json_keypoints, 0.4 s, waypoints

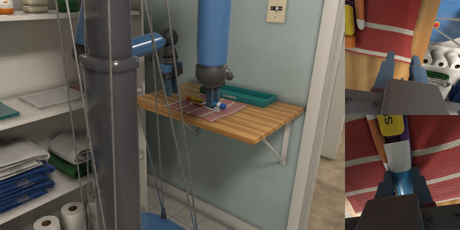R 383 -21 28, 0 0 -100, 100 -4 0, 30. L 273 110 72, 9 0 -100, -99 5 -9, 27. Base. Camera -678 -745 447, 70 62 -35, 67 -74 1
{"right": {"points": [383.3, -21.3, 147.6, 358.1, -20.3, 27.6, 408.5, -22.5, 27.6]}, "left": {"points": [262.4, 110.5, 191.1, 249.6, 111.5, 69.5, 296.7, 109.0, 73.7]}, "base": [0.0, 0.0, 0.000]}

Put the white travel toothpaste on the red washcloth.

{"right": {"points": [382.8, -21.8, 147.8, 350.2, -19.9, 27.7, 415.6, -23.5, 27.8]}, "left": {"points": [263.1, 110.5, 191.1, 249.7, 111.4, 69.5, 296.8, 109.2, 73.5]}, "base": [-0.5, 0.1, 0.000]}
